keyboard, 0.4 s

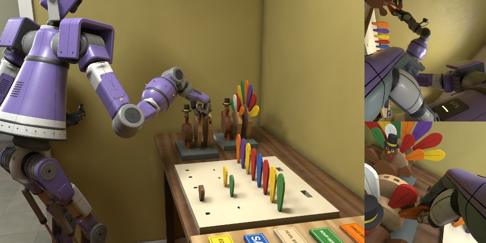R 68 398 1521, 5 98 21, 98 -9 16, 1, tips 15 39 125, 24 55 126, 6 55 126, -10 43 55. L -492 347 1541, 3 -70 -72, -100 -5 0, 96, tips 15 12 123, 21 -106 124, 4 -106 125, -13 -107 122. Base. Camera 583, -1 27 96, 100 3 0

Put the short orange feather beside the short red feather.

R> f2 w1 z4 thumb -1 -15 5 index 2 8 3 middle 0 8 3
